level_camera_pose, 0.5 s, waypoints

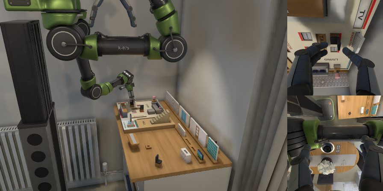R -107 46 795, 0 100 0, 97 0 23, 126, tips 0 -75 146, 12 74 147, -12 74 147. L -91 683 1630, 17 98 9, -17 -6 98, 37, tips 0 28 146, 12 -26 146, -12 -27 147. Base. Camera 1636, 0 37 93, 100 -1 0
R473512449500600500597500523126t500500500i500500500m500500500 L477671657517598509483494598037t500500500i500500500m500500500 B500500500

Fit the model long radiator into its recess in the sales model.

L490657644507600503505497600037t500499500i500499501
